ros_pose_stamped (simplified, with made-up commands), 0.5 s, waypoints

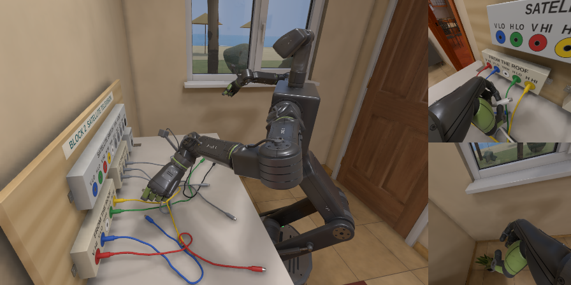R 453 -411 207, 64 31 -70, 26 -95 -18, 10, tips 17 29 107, 17 65 108, 7 44 74, -10 40 66, -21 40 59. L 409 509 100, 50 -2 -86, -3 -100 0, 1, tips 17 -35 106, 19 -57 108, 6 -45 62, -10 -43 55, -22 -42 50. Base. Camera 50 960 574, 28 -85 -45, -95 -32 3
right_pose: {position: {x: 0.4534, y: -0.4109, z: 0.2073}, orientation: {x: -0.918, y: -0.090, z: -0.363, w: 0.131}}
right_gripper: {position: 0.0103}
right_thumb: {thumb_x: 0.0173, thumb_y: 0.0291, thumb_z: 0.1067}
right_index: {index_x: 0.0174, index_y: 0.0653, index_z: 0.1081}
right_middle: {middle_x: 0.0066, middle_y: 0.0435, middle_z: 0.0744}
right_ring: {ring_x: -0.0100, ring_y: 0.0401, ring_z: 0.0663}
right_little: {little_x: -0.0211, little_y: 0.0395, little_z: 0.0593}
left_pose: {position: {x: 0.4085, y: 0.5092, z: 0.0999}, orientation: {x: 0.965, y: -0.016, z: 0.262, w: 0.005}}
left_gripper: {position: 0.0010}
left_thumb: {thumb_x: 0.0174, thumb_y: -0.0350, thumb_z: 0.1060}
left_index: {index_x: 0.0193, index_y: -0.0568, index_z: 0.1081}
left_middle: {middle_x: 0.0063, middle_y: -0.0452, middle_z: 0.0621}
left_ring: {ring_x: -0.0099, ring_y: -0.0435, ring_z: 0.0553}
left_little: {little_x: -0.0219, little_y: -0.0424, little_z: 0.0503}
base: {forward: 0.0000, left: 0.0000, turn_left: 0.000}

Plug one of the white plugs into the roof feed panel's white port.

right_pose: {position: {x: 0.4536, y: -0.4109, z: 0.2072}, orientation: {x: -0.918, y: -0.090, z: -0.363, w: 0.132}}
right_gripper: {position: 0.0107}
right_thumb: {thumb_x: 0.0181, thumb_y: 0.0288, thumb_z: 0.1066}
right_index: {index_x: 0.0173, index_y: 0.0651, index_z: 0.1081}
right_middle: {middle_x: 0.0066, middle_y: 0.0436, middle_z: 0.0746}
right_little: {little_x: -0.0208, little_y: 0.0396, little_z: 0.0595}
left_pose: {position: {x: 0.4062, y: 0.5813, z: 0.0930}, orientation: {x: 0.939, y: 0.227, z: 0.252, w: -0.062}}
left_gripper: {position: 0.0000}
left_thumb: {thumb_x: 0.0185, thumb_y: -0.0430, thumb_z: 0.1020}
left_index: {index_x: 0.0205, index_y: -0.0481, index_z: 0.1035}
left_middle: {middle_x: 0.0063, middle_y: -0.0444, middle_z: 0.0627}
left_ring: {ring_x: -0.0101, ring_y: -0.0437, ring_z: 0.0552}
left_little: {little_x: -0.0213, little_y: -0.0420, little_z: 0.0505}
